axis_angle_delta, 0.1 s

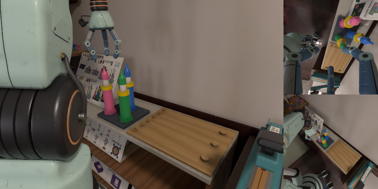R 250 351 336, 0 0 -100, 100 -2 0, 70, tips 0 -43 146, 37 22 146, -37 22 146. Base. Camera -22 -268 448, 52 75 -40, 81 -59 -5

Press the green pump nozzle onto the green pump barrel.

done
